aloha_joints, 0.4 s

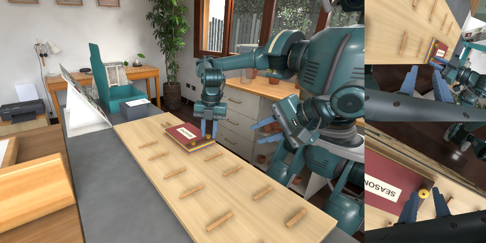R joints 64 61 -70 122 -102 94 -162, 379 -250 70, 1 0 -100, -64 77 -1, 29. L joints 66 37 -68 122 -103 55 89, 389 -38 170, 13 -76 -64, 11 -63 77, 30. Torso joints 432. Base. Camera 809 232 423, -49 -76 -43, -84 55 -1
[1.150, 0.647, -1.191, 2.130, -1.794, 0.963, 1.559, 0.27, 1.116, 1.072, -1.215, 2.127, -1.786, 1.638, -2.831, 0.26, 0.432, 0.000, 0.000, 0.000]

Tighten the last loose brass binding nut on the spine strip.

[1.150, 0.647, -1.191, 2.130, -1.794, 0.963, 1.559, 0.27, 1.109, 1.084, -1.214, 2.128, -1.788, 1.629, -2.839, 0.26, 0.432, 0.000, 0.000, 0.000]
